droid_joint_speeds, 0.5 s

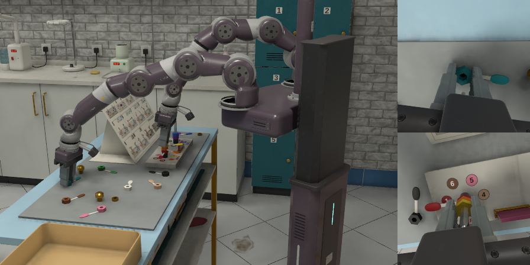R joints -47 51 25 67 -8 26 24, 420 181 92, 16 9 -98, 50 -87 0, 23. L joints 39 81 16 29 5 44 -23, 526 549 26, 17 6 -98, 32 -95 -1, 23. Torso joints 827. Base. Camera -841 1406 698, 63 -71 -31, -75 -66 -1

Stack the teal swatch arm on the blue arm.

[0.00, -0.07, 0.00, 0.04, 0.01, 0.02, -0.01, 0.61, -0.05, -0.44, 0.25, 0.29, 0.09, -0.06, -0.39, 0.81, 0.000, 0.000, 0.000, 0.000]
